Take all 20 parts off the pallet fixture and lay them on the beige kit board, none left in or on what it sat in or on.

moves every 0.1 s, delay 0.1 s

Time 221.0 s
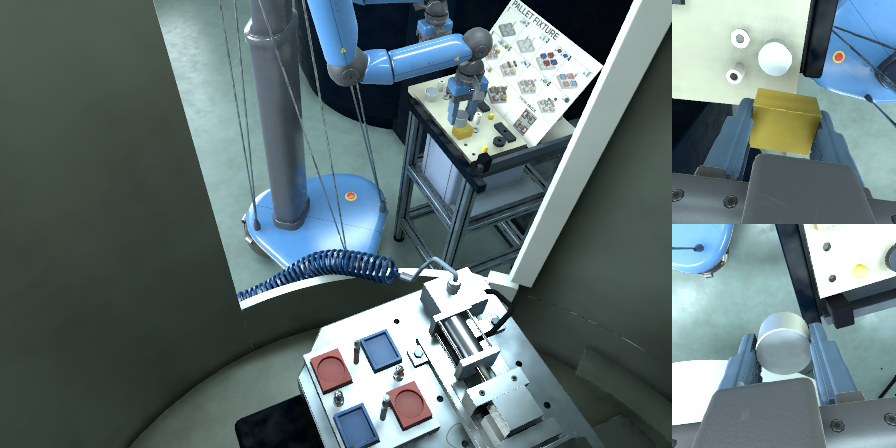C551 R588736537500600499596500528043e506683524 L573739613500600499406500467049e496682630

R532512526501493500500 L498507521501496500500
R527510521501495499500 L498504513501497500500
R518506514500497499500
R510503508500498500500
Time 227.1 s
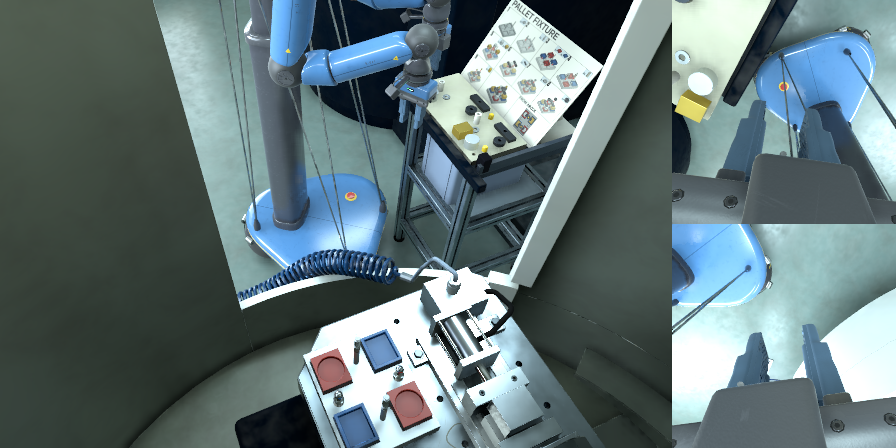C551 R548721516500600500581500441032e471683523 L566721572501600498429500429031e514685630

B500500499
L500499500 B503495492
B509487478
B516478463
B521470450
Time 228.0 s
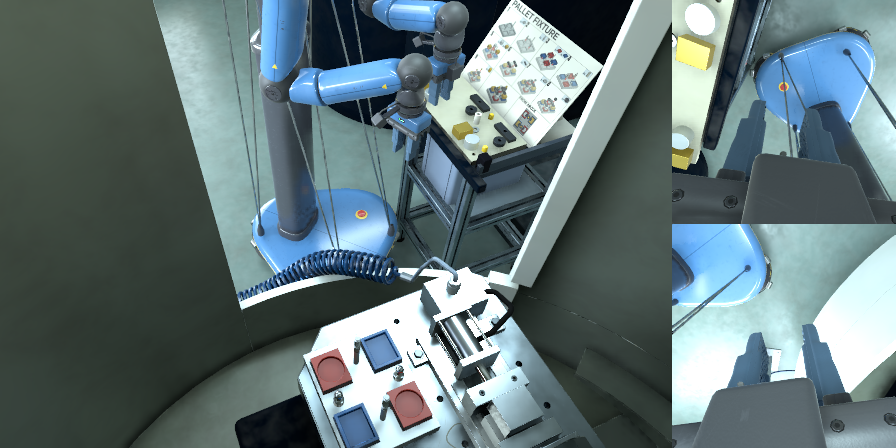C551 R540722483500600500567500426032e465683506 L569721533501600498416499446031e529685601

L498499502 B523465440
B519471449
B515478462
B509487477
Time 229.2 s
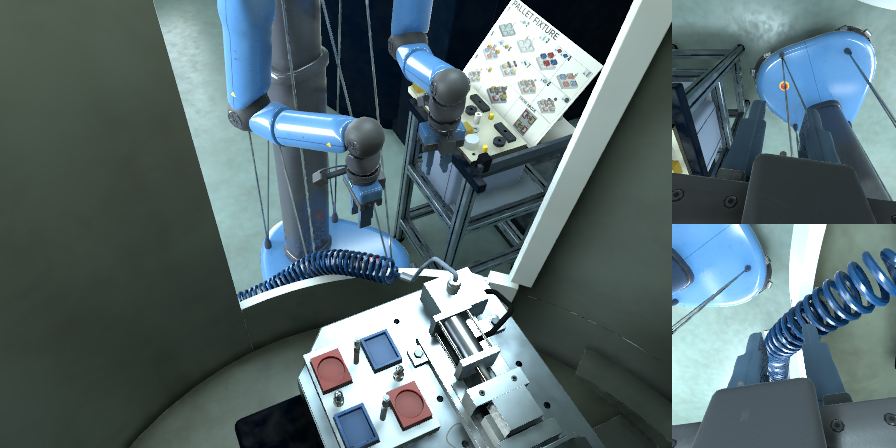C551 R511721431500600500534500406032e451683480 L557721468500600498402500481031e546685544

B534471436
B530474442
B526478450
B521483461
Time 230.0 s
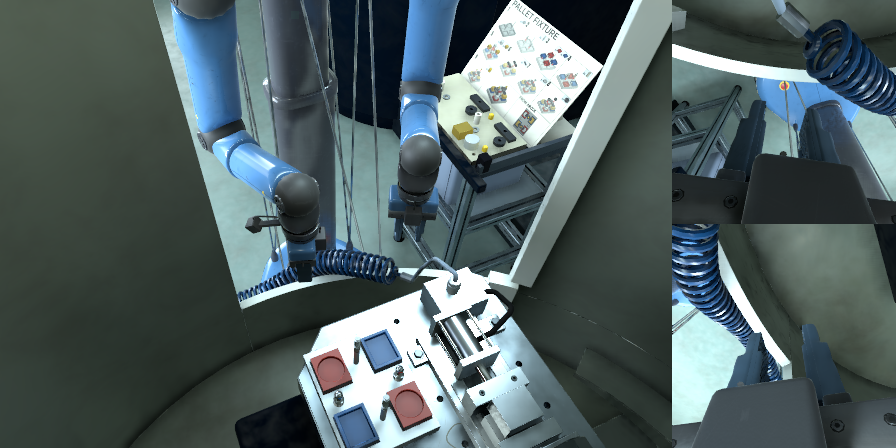C551 R483722400500600501507501400032e439683465 L538722422500600499400500509031e549685501

hold
hold
hold
L497497494500499500500
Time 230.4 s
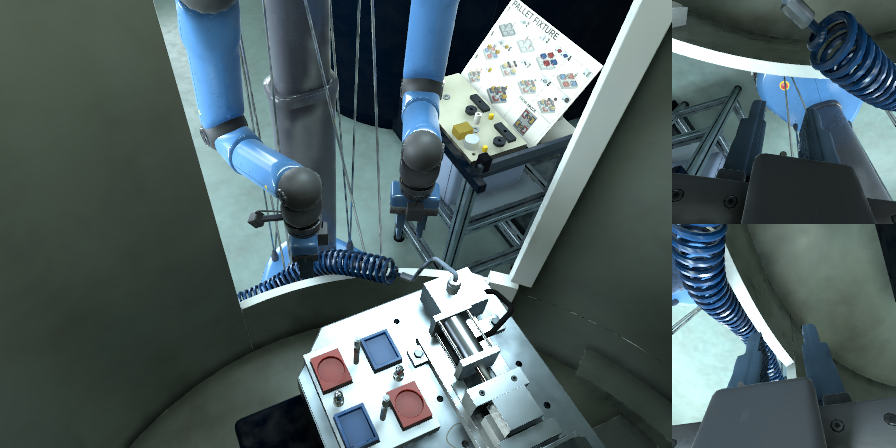C551 R484721402500600500507500400032e440683465 L538721425500600498400500509031e549685501

L494491492498498500500
L489483486495497501500
L484476480492496502500
L479470472490494503500
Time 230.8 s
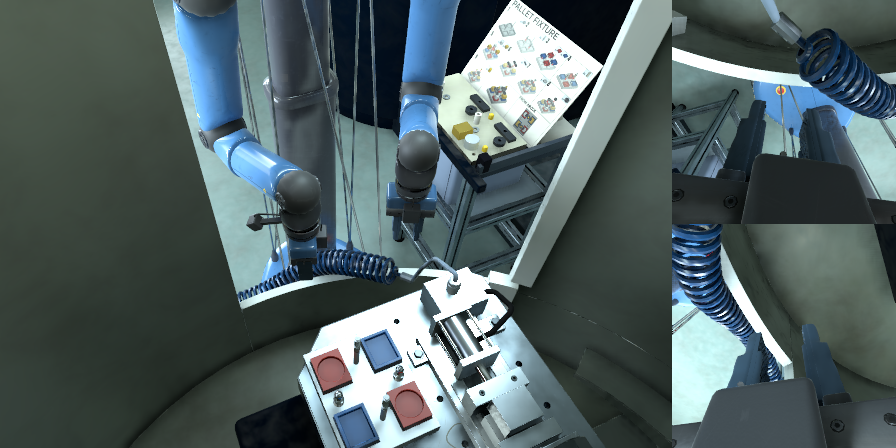C551 R484721401500600500507500400032e440683465 L535717420499600495400500506031e548685498

L476466466489493504500
L475464464489493505500
L476465463490493506500
L480468460492493505500
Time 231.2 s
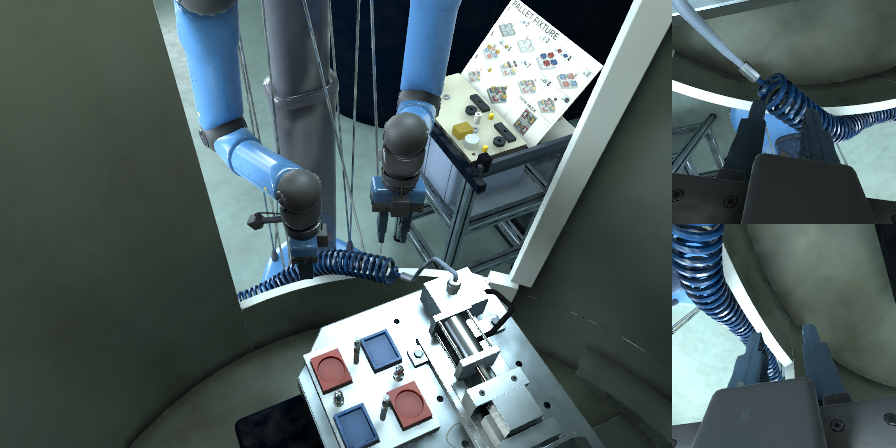C551 R484721402500600500507500400032e440683465 L525703406495597478400494496031e546685486

L485473457494493504500
L492480454498493503500
L498487451502493502500
L504493448505492500500
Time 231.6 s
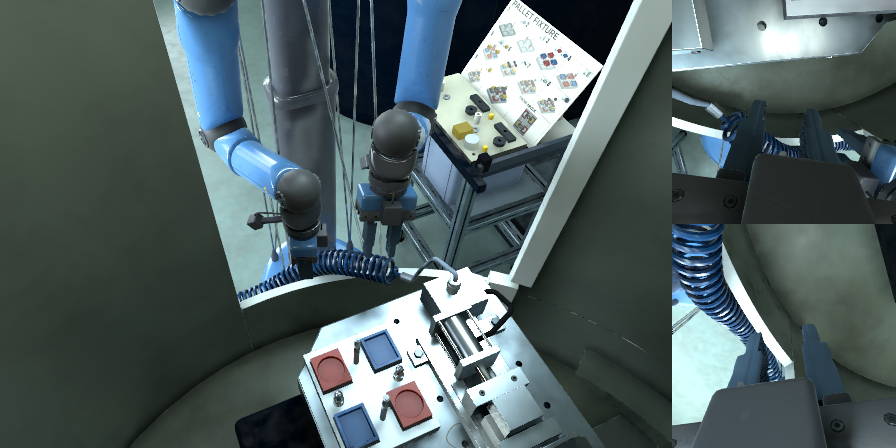C551 R484721402500600500507500400032e440683465 L518691387492595470402487486031e541681468

L508498449508493499500
L509500450511493498500
L509500453513493498500
L509500458513494498500
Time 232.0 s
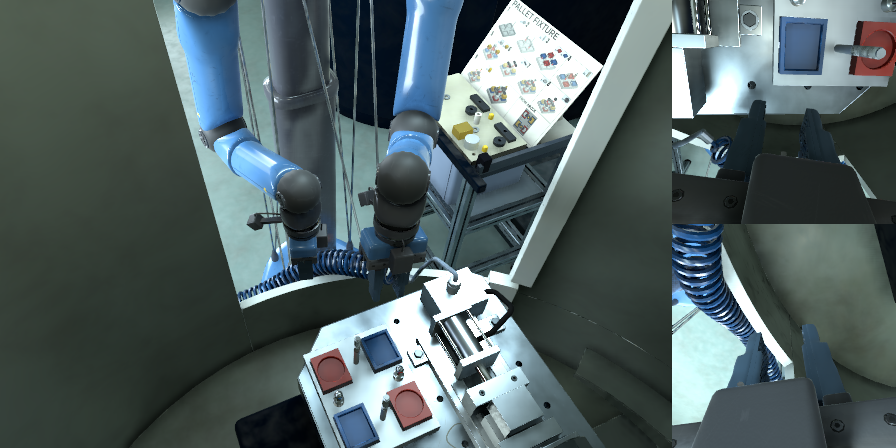C551 R484721402500600500507500400032e440683465 L521689364496598481404491473031e537669444

L508501463512495498500
L507506466509495498500
L506515468504496499500
L505525477500497500500
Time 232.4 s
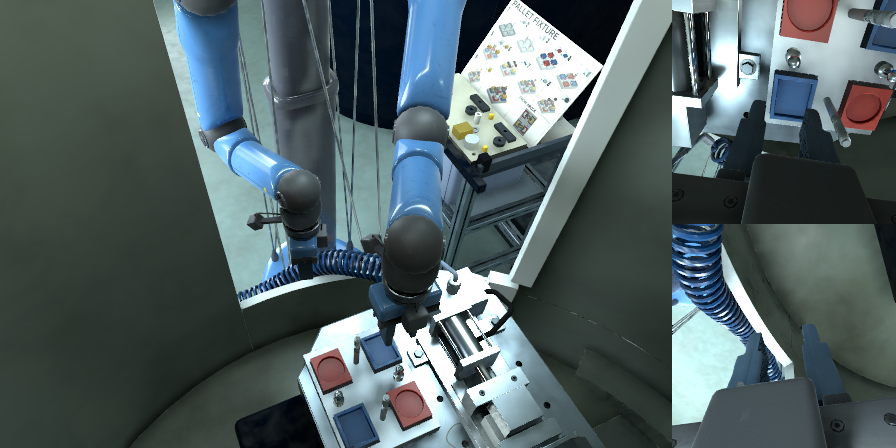C551 R484721402500600500507500400032e440683465 L524690346500600500407500464031e537650424

L503533489
L501534498
L500530500
L500523501
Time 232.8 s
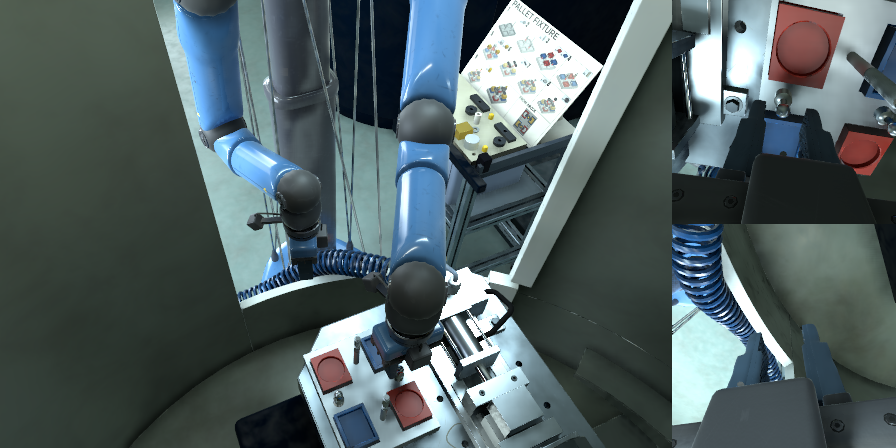C551 R484721402500600500507500400032e440683465 L525703340500600500408500461031e537643419

L500515500500500500500
L500508500
hold
L500501501
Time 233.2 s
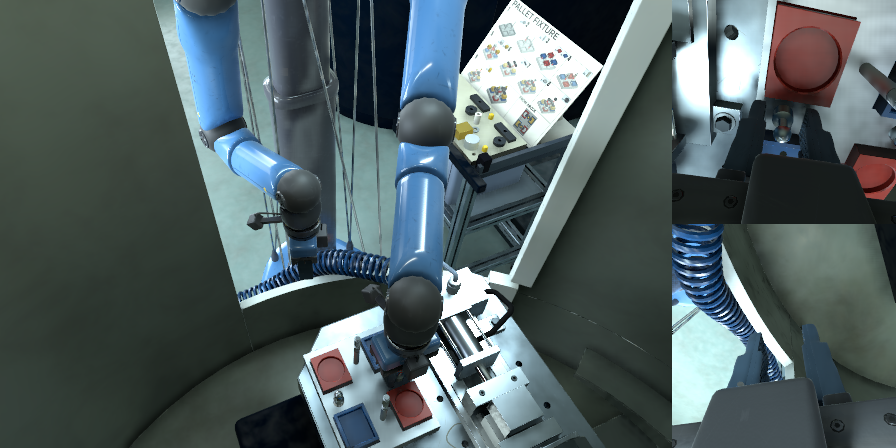C551 R484721402500600500507500400032e440683465 L525710340500600500408500461031e537642418

hold
hold
hold
L500500500500500500476
hold
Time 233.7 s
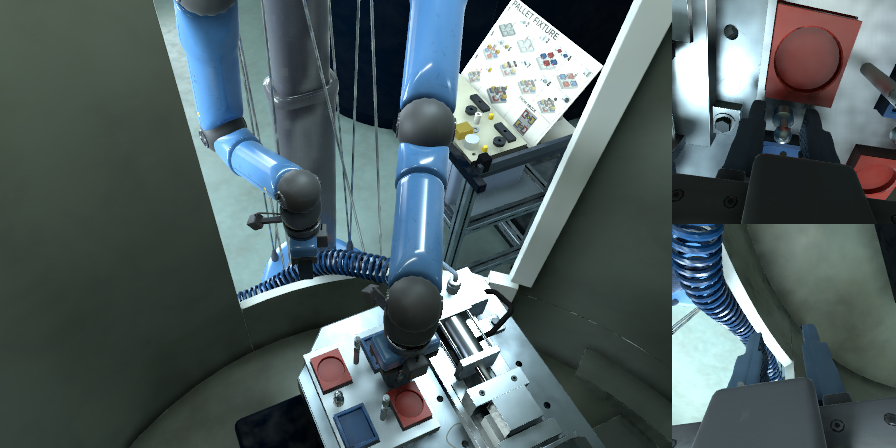C551 R484721402500600500507500400032e440683465 L525711340500600500408500461031e537642419

hold
hold
hold
hold
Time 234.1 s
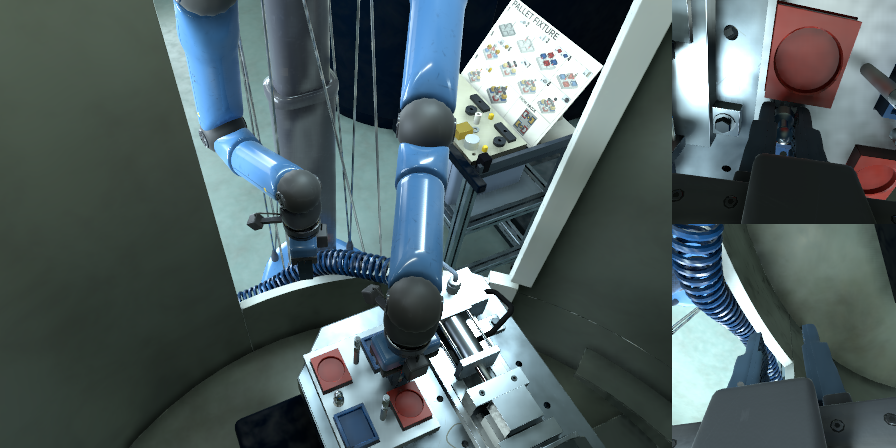C551 R484721402500600500507500400032e440683465 L525711340500600500408500461016e537642419

L500498500
L500494500
L500488500
L500479500
L499472502
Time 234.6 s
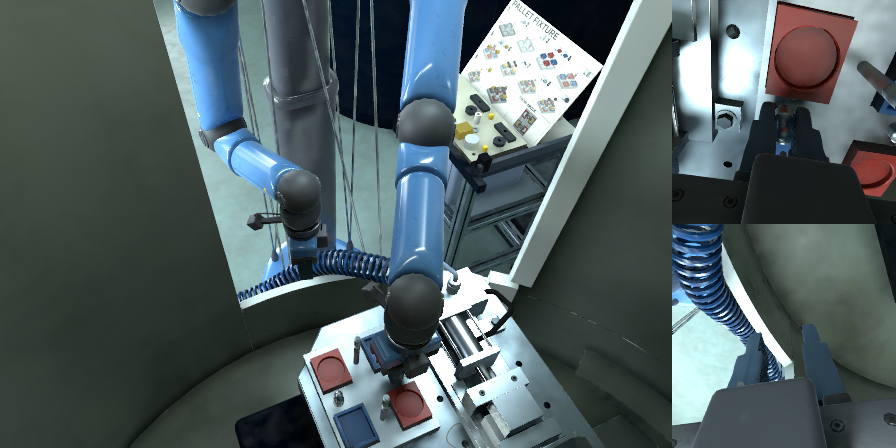C551 R484721402500600500507500400032e440683465 L525708340500600500408500461016e537643419

L498472510500502500500
L497479521500504500500
L495491534499506500500
R500499500 L493500545498508500500
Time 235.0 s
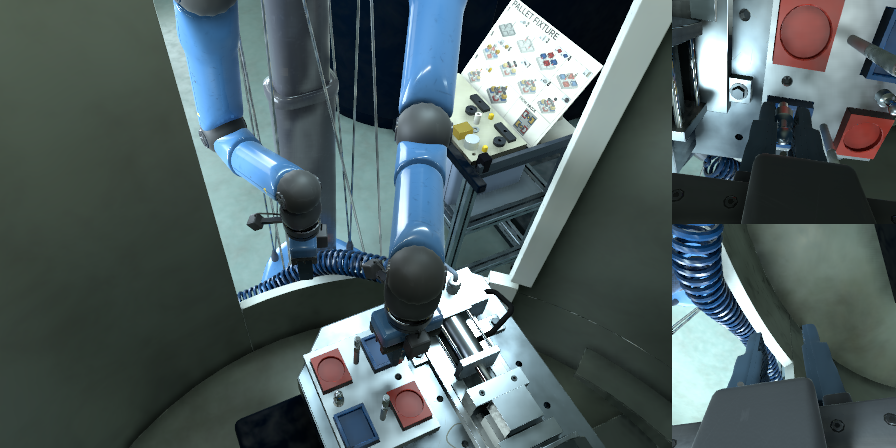C551 R484721402500600500507500400032e440683465 L524696346500600499406499465016e537654427

R500497497500502500500 L492505549496509500500
R501495492499505500500 L492505549493509500500
R502492484498508499500 L492505549492509501500
R503489477497511497500 L492506548492509501500
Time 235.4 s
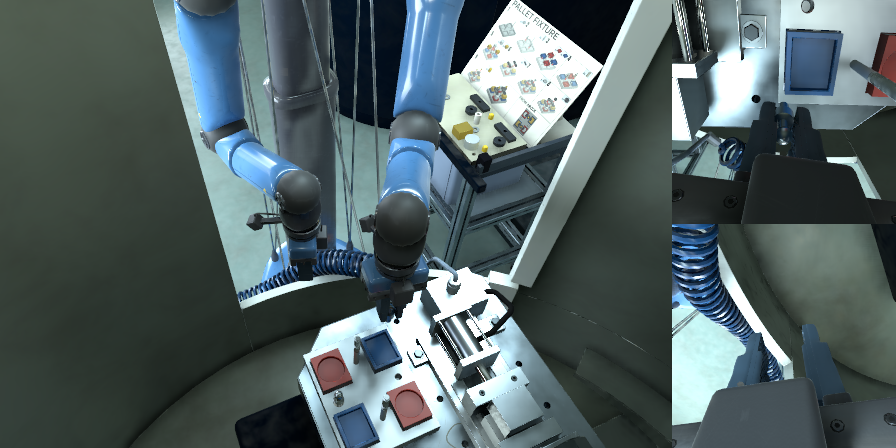C551 R484720400500600500503500400032e441684464 L522697365499600491403497477016e537668443

R504486471495514496500 L494507548493510500500
R504484467494515497500 L497508549495510500500
R504483466495516497500 L504510548497510499500
R504483466495517496500 L511513547499510498500
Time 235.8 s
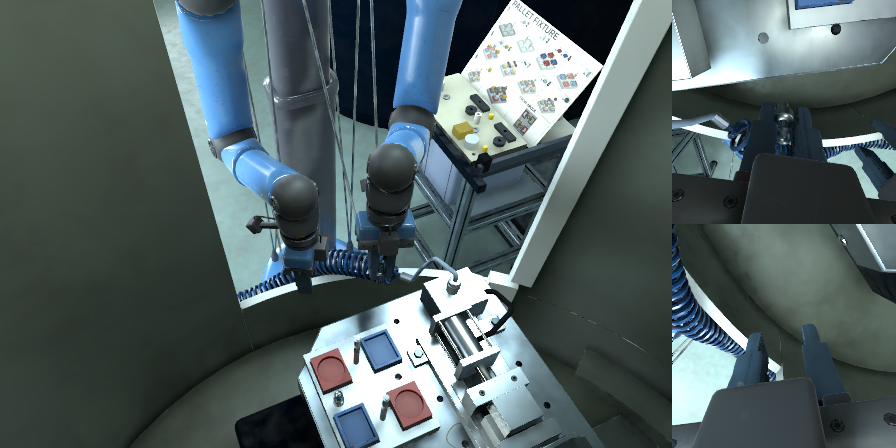C551 R486714387504600492483493402032e446685457 L519700386496598481400494492016e540680466

R504483465495517496500 L518516545501510497500
R505483465496517496500 L524518542503509497500
R505483465496517496500 L528519539505509497500
R505484465497517496500 L529519536506509497500
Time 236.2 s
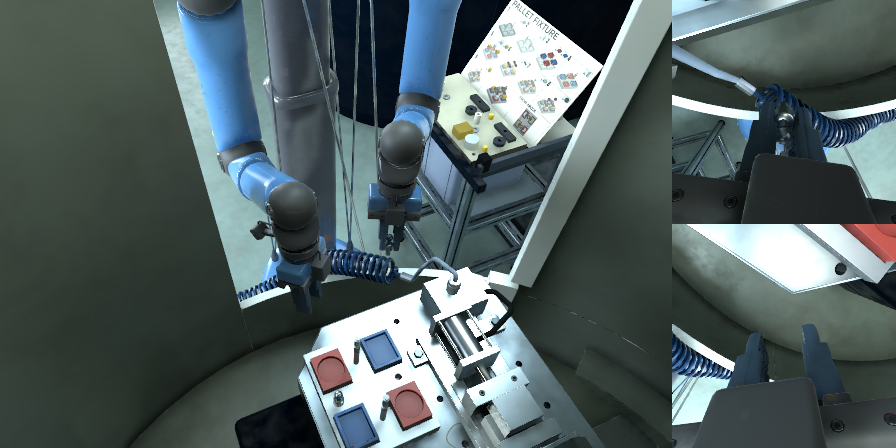C551 R487707372508598484457489410032e452685445 L527706406497598481400498507016e546685486

R506486464498517496500 L526517532506508497500
R508488464499517496500 L521513526505506498500
R509491464501517497500 L514509517503504499500
R511494465503517498500 L507505510502502499500
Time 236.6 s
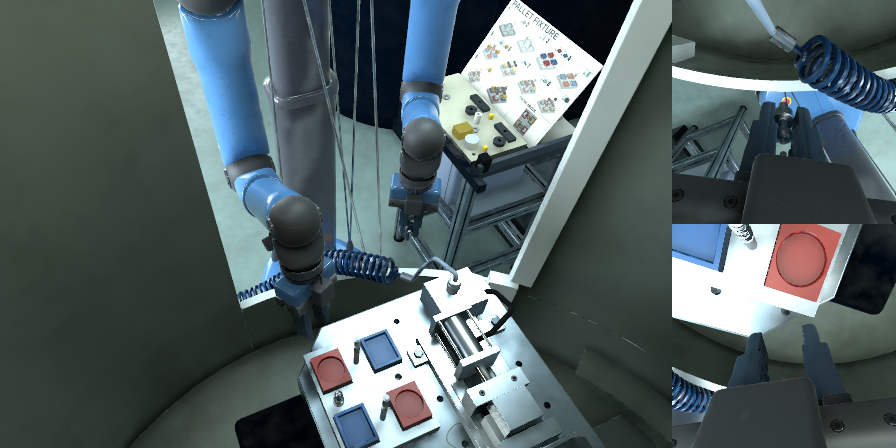C551 R490701356509597479435490425032e458683432 L538714420498599490402500519016e549685500

R512497466505517498500 L503502504501501499500
R513499466506516499500
R513499468507515500500
R513501471508515501500
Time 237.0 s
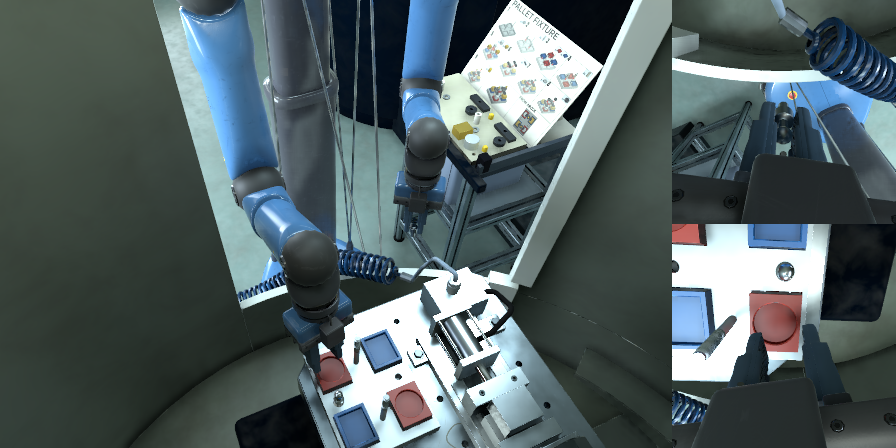C551 R495699340506599485417497444032e464677415 L540715423499600491402501521016e549685503

R510508478508512502500
R507514486508508503500
R503519494506504503500
R500521499503501501500
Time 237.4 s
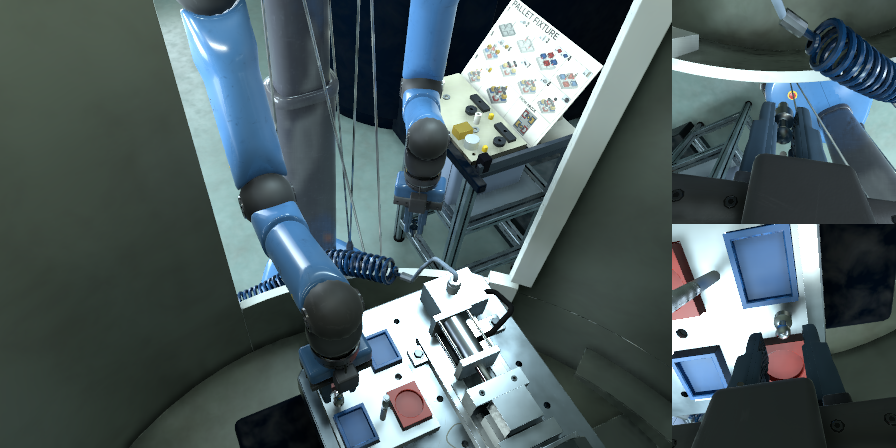C551 R500703330501600497408500460032e470668402 L540715423499600491402501521016e549685502

R499517501
R499510501
R500504500
hold
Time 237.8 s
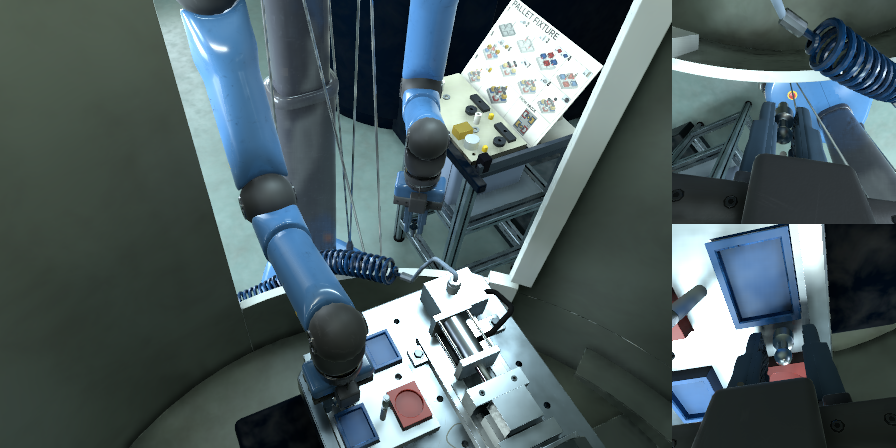C551 R500710330500600500408500461032e470668402 L540715423499600491402501521016e549685502

hold
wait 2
L500500501
L501500501
hold
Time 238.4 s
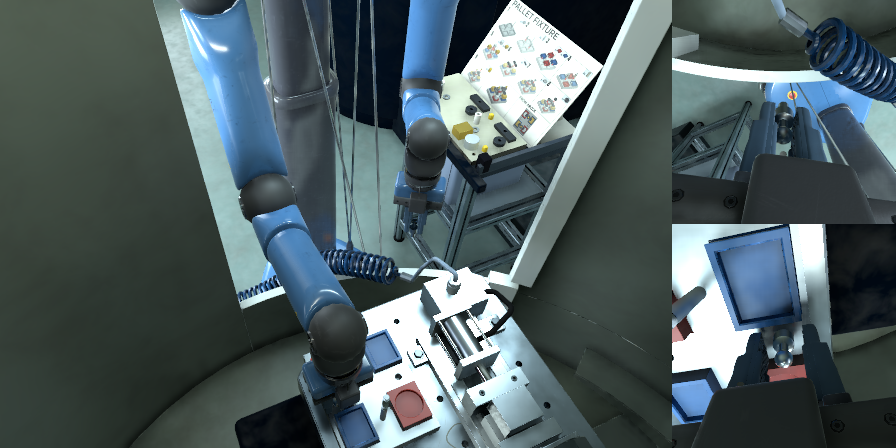C551 R500710329500600500408500461032e470668402 L540715423499600491402501521016e549685503

hold
R500500500500500500476
hold
hold
hold
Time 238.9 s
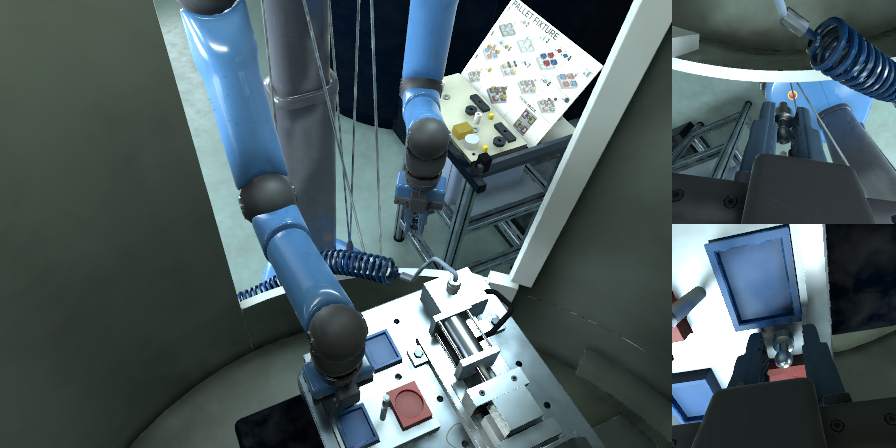C551 R500711329500600500408500461029e470668402 L541715423499600491402501521016e549685503

hold
hold
hold
R500496501
R500491501
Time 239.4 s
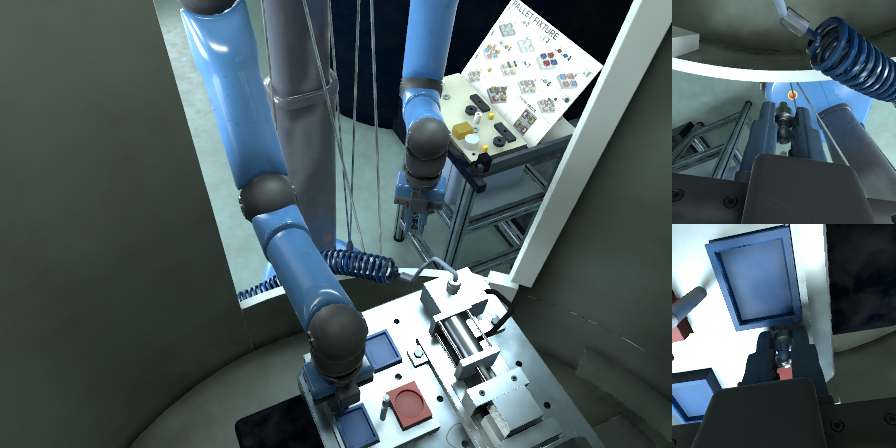C551 R500710329500600500408500461016e470668402 L541715423499600491402501521016e549685503

R500482500499500500500
R500473500497500499500
R499474504494498498500
R498482511492494497500
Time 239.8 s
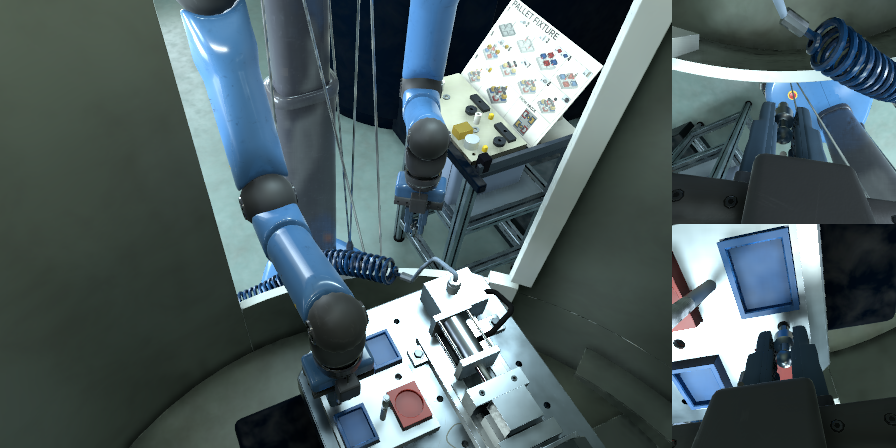C551 R500703329501600498408500461016e470668401 L541715423499600491402501521016e549685503

R496492522492490498500
R494499531492486499500
R492503536493484499500
R492504537494484500500
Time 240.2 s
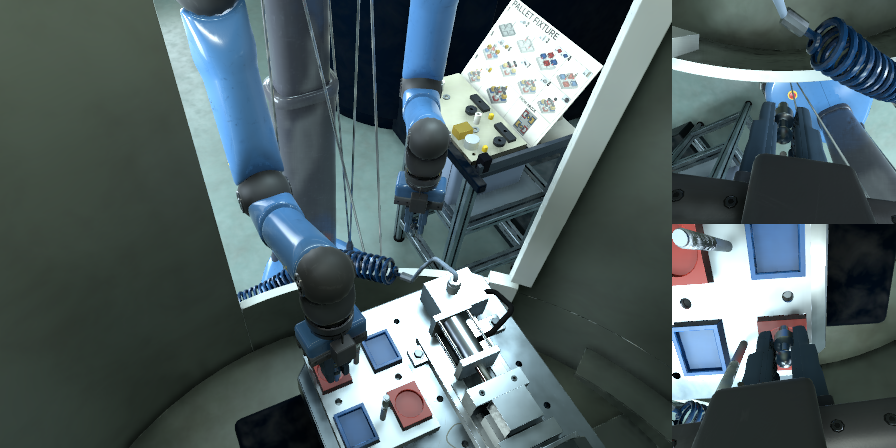C551 R499698338506599485415497448016e466675413 L541715423499600491402501521016e549685503

R492505538496483501500
R492505539497483502500
R492506540497483503500
R492507540498483503500
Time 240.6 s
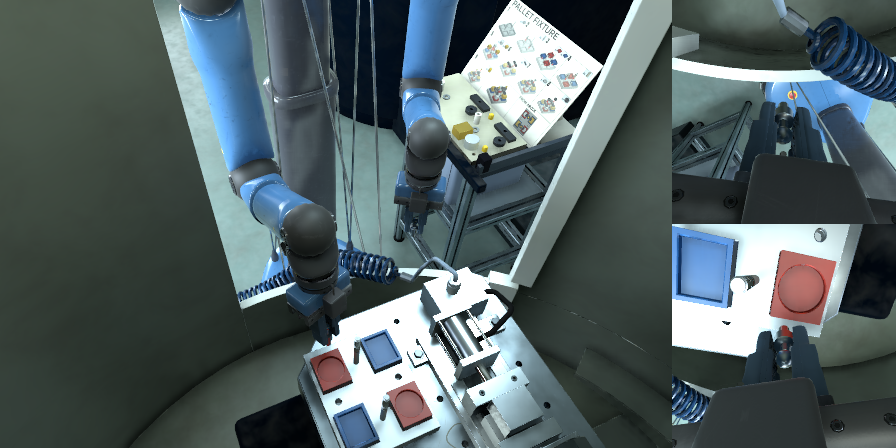C551 R495700355509597480431492428016e459682430 L541715423499600491402501521016e549685503

R492508540500483503500
R492510539501483504500
R492513538502483504500
R491514538503483504500
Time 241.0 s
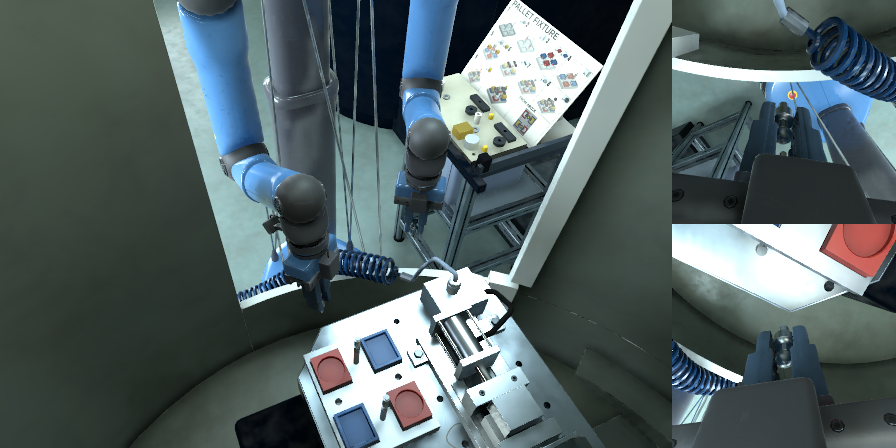C551 R491705375509598481456487411016e450685450 L541715423499600491402501521016e549685503

R492515537504483504500
R492515536505484505500
R493514533505485505500
R494512528504487504500
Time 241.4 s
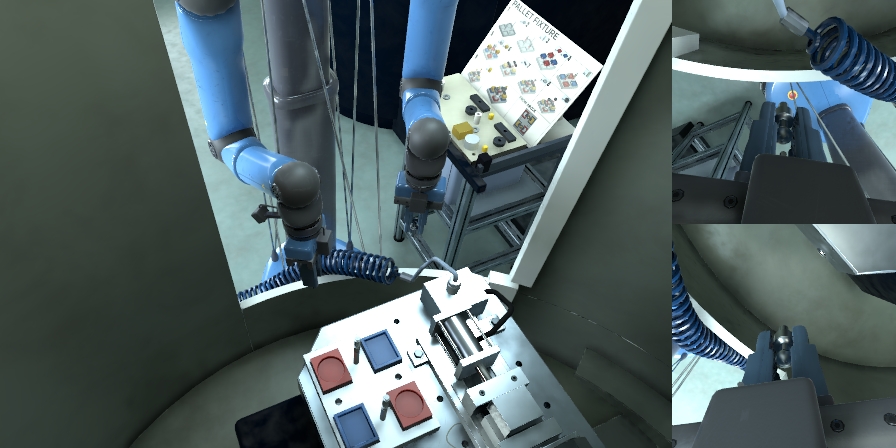C551 R488711390507599488478490403016e444685459 L541715423499600491402501521016e549685503

R495509521503491502500
R496505513502494501500
R498502507
R500501503
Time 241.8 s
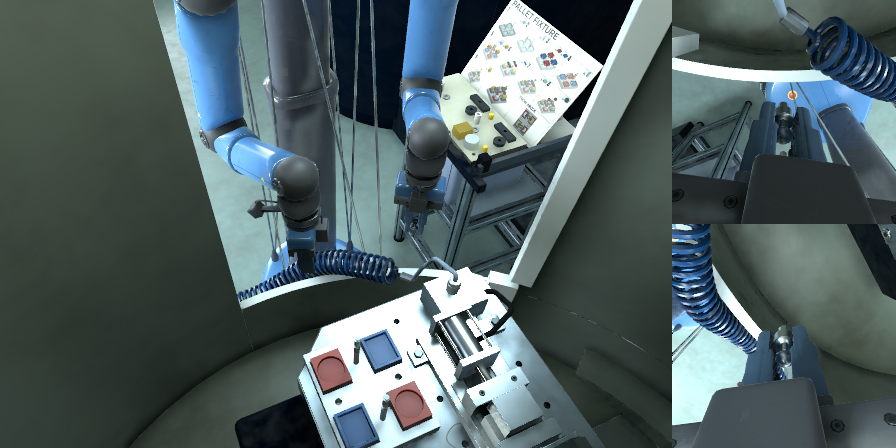C551 R485715399504600493493494400016e440683465 L541715423499600491402501521016e549685503

R501500500500500500500
hold
hold
B499502504
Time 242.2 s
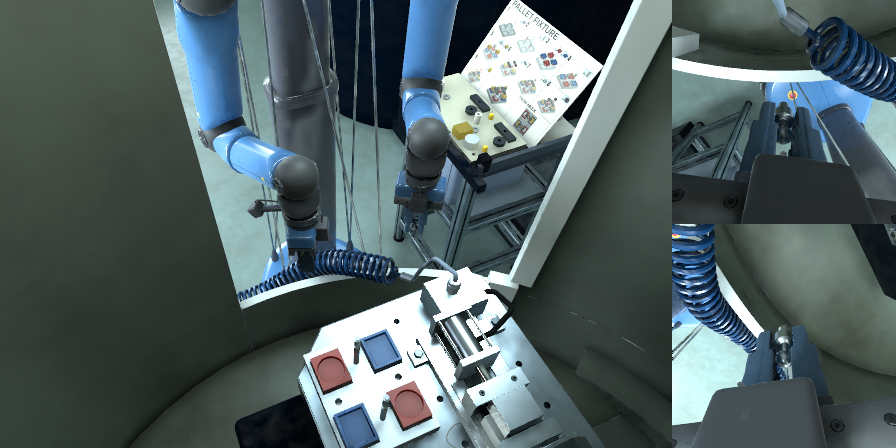C551 R486715400504600494494494400016e439683465 L541715423499600491402501521016e549685503

B497505514
B494509528
R501499502 B491513541
B489516552
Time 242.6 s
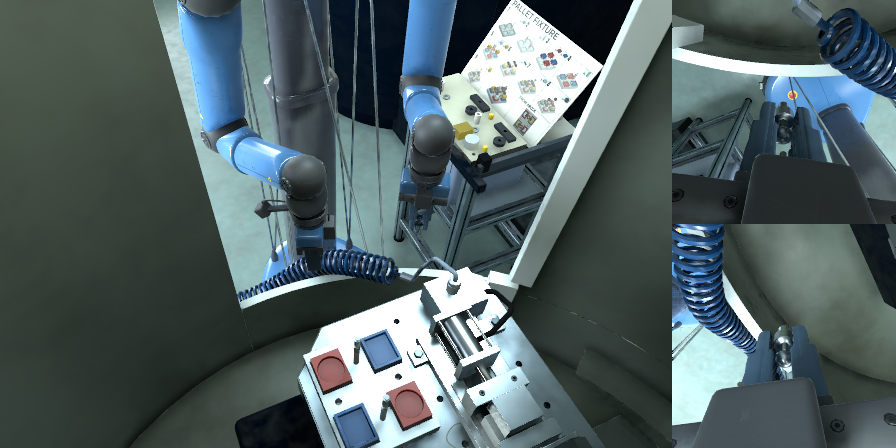C551 R491715401505600494499494400016e442683465 L545715427500600492401501516016e550685507

B487519561
B486521567
B485522571
B485521571
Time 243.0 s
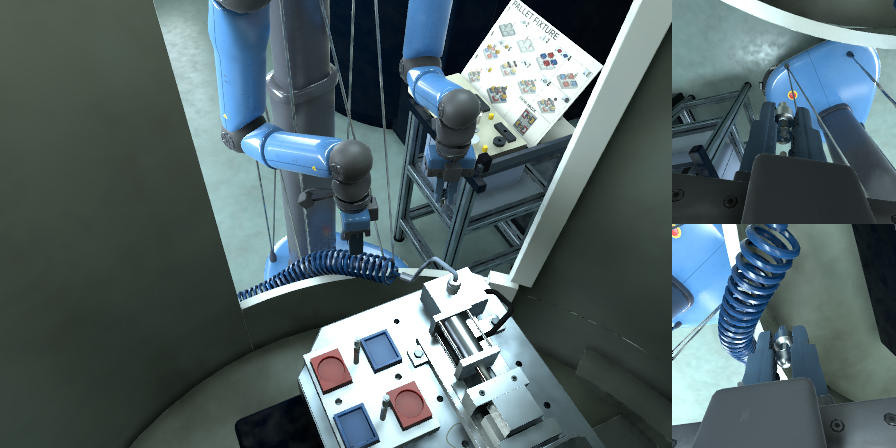C551 R512715412505600495517494402016e452683465 L561715447501600491400501498016e551685527

B485520569
B487519563
B489517555
B491514545
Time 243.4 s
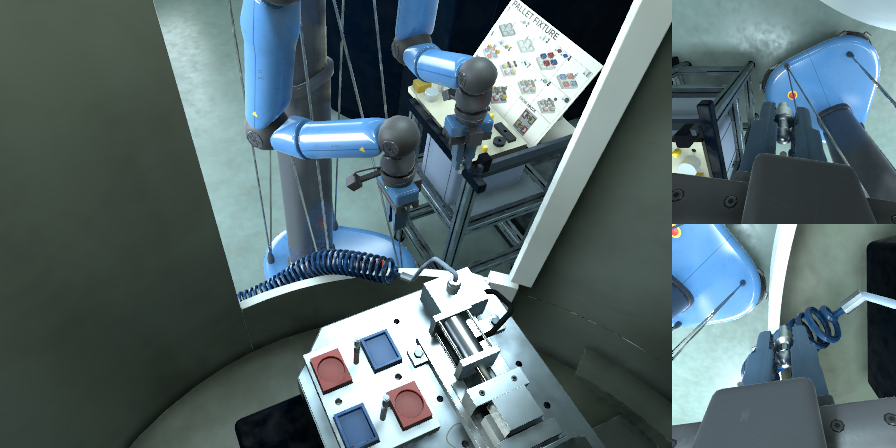C551 R536715431506600496539494408016e466683468 L575715476503600492403501475016e546685552

B493510533
B496506519
B499502508
B499503510
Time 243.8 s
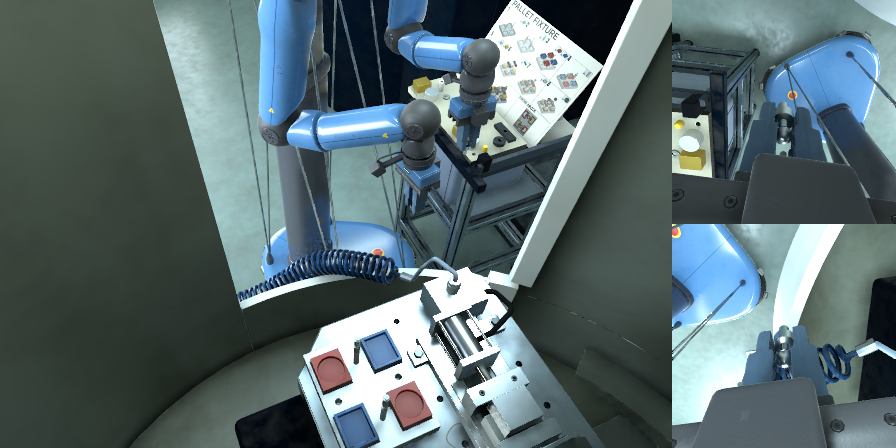C551 R543715439507600496547494412016e470683470 L578715487504600492406501467016e543685559

B497508523
B495513537
B494517548
B492521558
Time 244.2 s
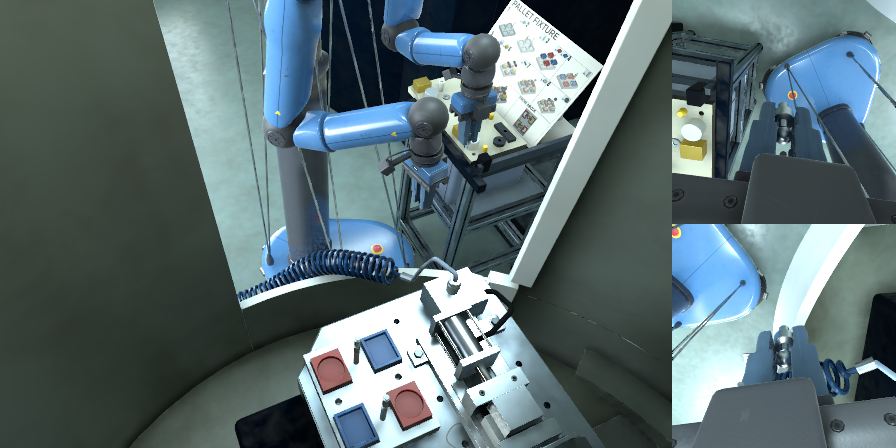C551 R549716443507600498553494415016e474683471 L580715494504600493408501461016e541685565

L500499503499500500500 B490523566
B490523570
B490523571
B490523570
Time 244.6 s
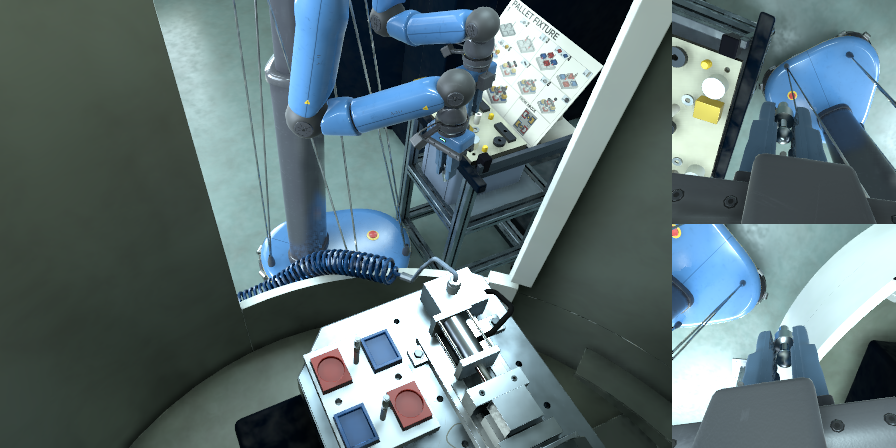C551 R565715467507600499568494427016e485683477 L586715522506600493418501443016e533685583

B490522566
B491520559
B493517550
B495513539
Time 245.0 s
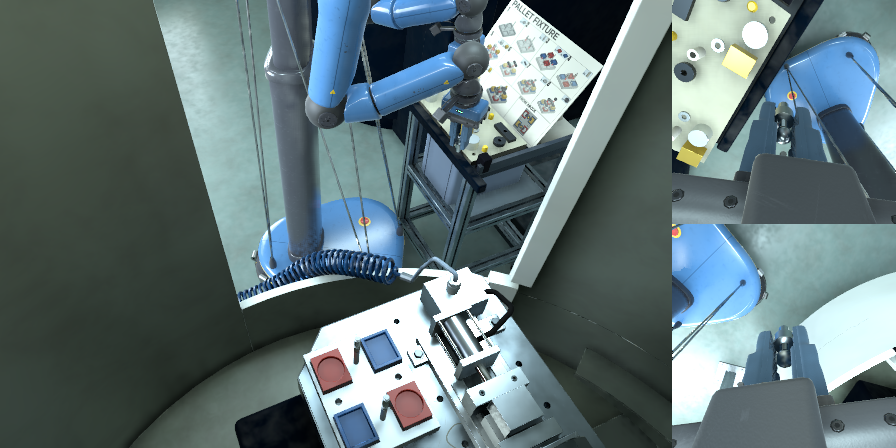C551 R575715491507600500582494443016e495683485 L584715550507600494431501428016e521685599

B497509526
B499504512
hold
hold
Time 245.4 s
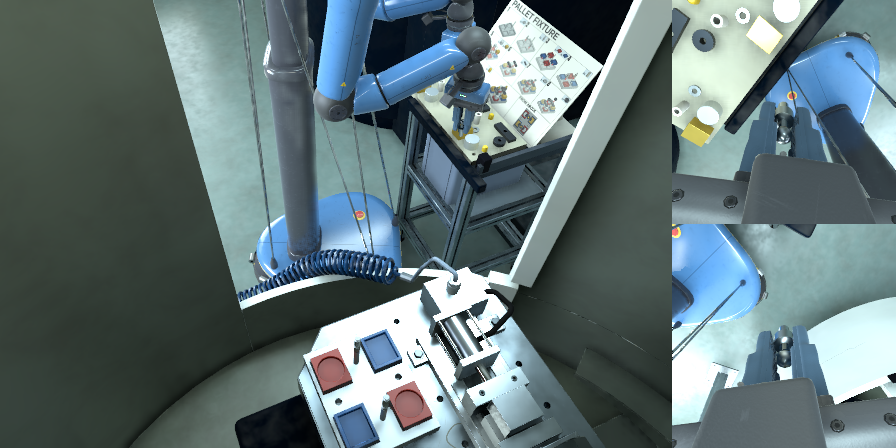C551 R578715502507600501586494450016e499683490 L582715562508600495437501422016e515685604

hold
hold
hold
R502501505500498500500 L501502505500501500500
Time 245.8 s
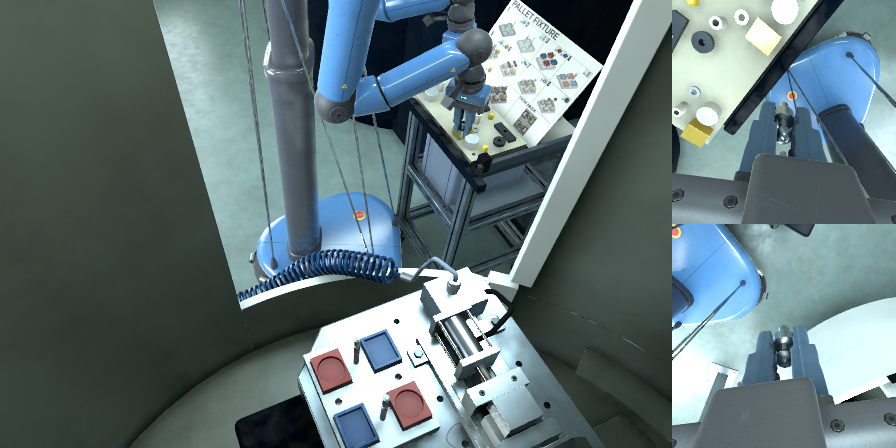C551 R578715501507600501586494450016e499683489 L583715561508600495437501422016e515685604

R506503509500496500500 L504505508500503500500
R512507516500493501500 L509509514501506501500
R517510525500489501500 L514513522502508501500
R522513533499486501500 L518518530502510501500
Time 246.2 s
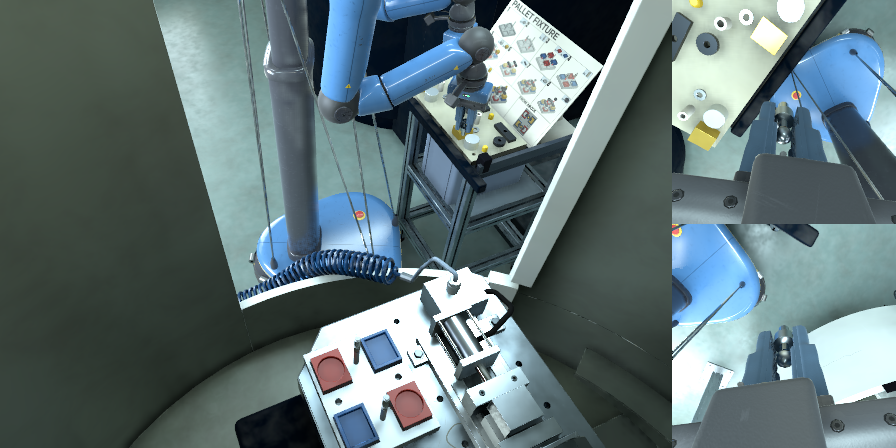C551 R581717506507600501589494455016e503684489 L584718565507600495433501425016e514685604

R524514538499484501500 L520521535502512501500
R526515540500483501500 L521522537502513501500
R526515540500482501500 L521523538502514501500
R526515539500482501500 L521522537503514501500
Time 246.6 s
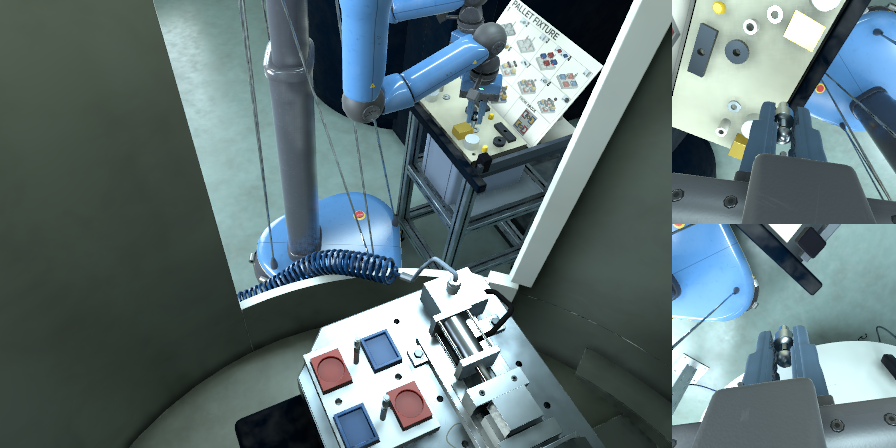C551 R592723522505600501597496478016e517685492 L593727579503600496421500438016e516685602

R526515539500483501500 L520521536503513501500
R526515539500483501500 L518519532502511501500
R526515539500482501500 L515516526502509501500
R526515539500483501500 L510510518502507501500
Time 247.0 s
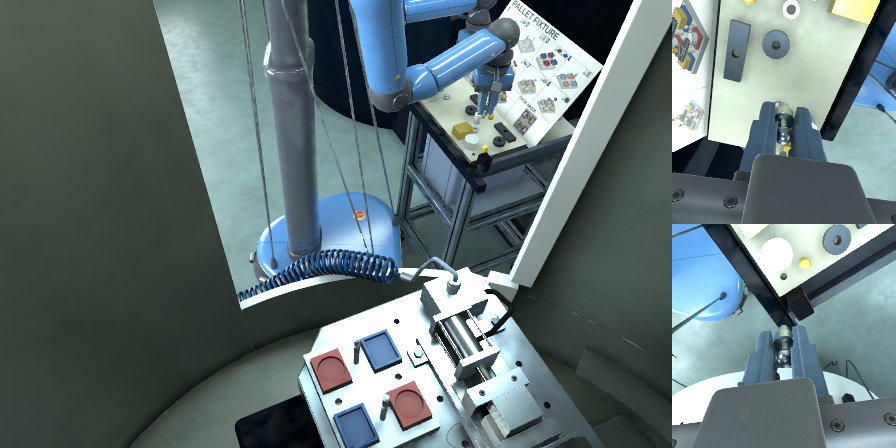C551 R603731539502600501600498505016e533683501 L602736595501600498411500455016e522685600

R526515538500483500500 L505505510501504500500
R523513534500485500500 L503502504
R518510528500488500500 L500500501
R512506519500491500500
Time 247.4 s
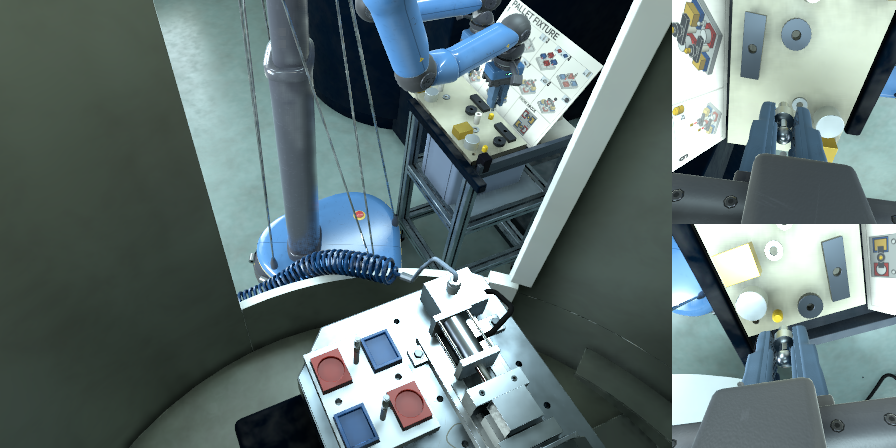C551 R614737556500600500595500530016e547678512 L605740600500600500408500461016e525685600

R508504510500495500500
R504501504500498500500
R501500501
hold
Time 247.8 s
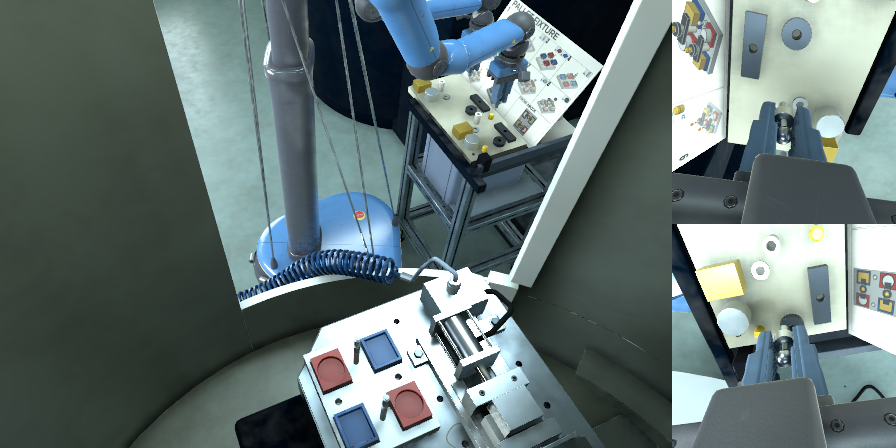C551 R618740562500600500592500538016e553674517 L605740600500600500408500461016e525685600

hold
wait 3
L501500499
hold
hold
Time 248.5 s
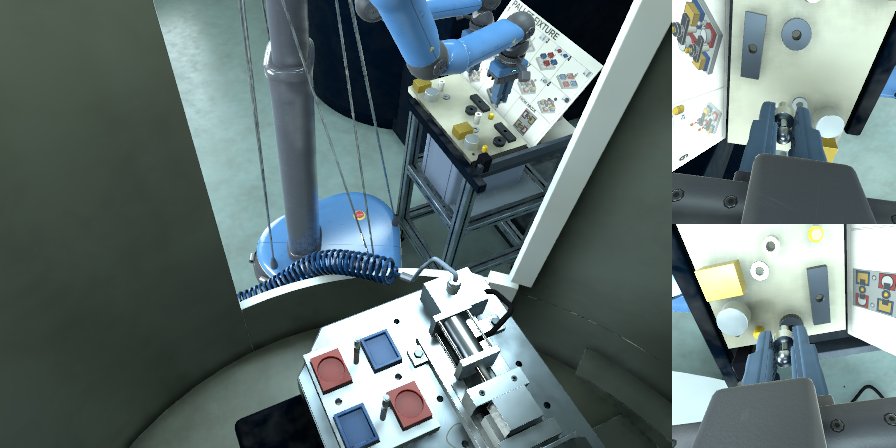C551 R618740562500600500592500538016e553674517 L605740600500600500408500461016e525685600

hold
R500504500 L499503500
R500509500 L499509500
R500517500 L499518501
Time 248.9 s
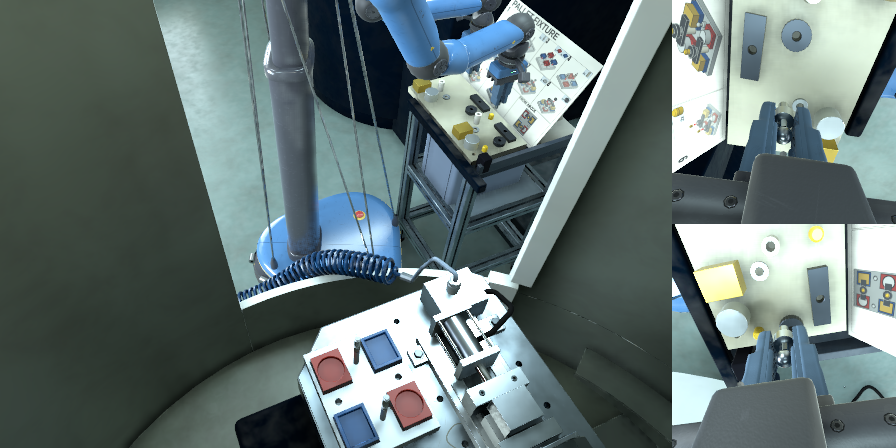C551 R618741562500600500592500538016e553674517 L605741600500600500408500461016e525685600

R500526500 L499526501
R499531500501500500500 L500530500
R499532500 L500532500
R500531500 L500531500
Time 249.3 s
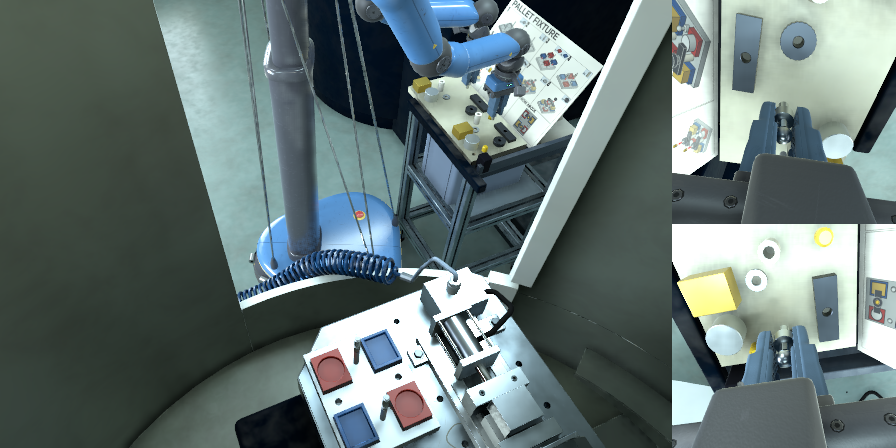C551 R618753562499600500592501538016e555673518 L605753600500600500408500461016e526685600

R500528500 L499528500
R500522500 L500522500
R500515500 L500515500
R500510500 L500510500
